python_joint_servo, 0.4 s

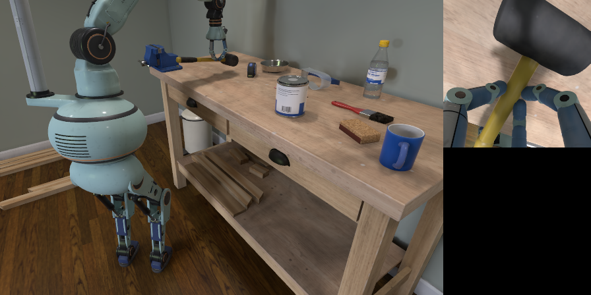R joints 34 35 80 4 59 102, 465 -322 970, -2 0 -100, -74 -67 2, 17, tips 0 -23 146, 10 9 144, -9 9 142. Torso joints 271. Camera -948 -656 1296, 85 19 -50, 21 -98 -2
arm.servo_j([0.592, 0.607, 1.398, 0.077, 1.032, 1.773])
arm.gripper.move(0.017)
arm.move_thumb(0.000, -0.023, 0.146)
arm.move_index(0.010, 0.009, 0.144)
arm.move_middle(-0.009, 0.009, 0.142)
torso.move(0.271)

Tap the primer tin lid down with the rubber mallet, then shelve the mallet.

arm.servo_j([0.642, 0.523, 1.317, -0.125, 1.294, 1.874])
arm.gripper.move(0.002)
arm.move_thumb(0.000, 0.002, 0.133)
arm.move_index(0.002, -0.011, 0.133)
arm.move_middle(-0.005, -0.011, 0.134)
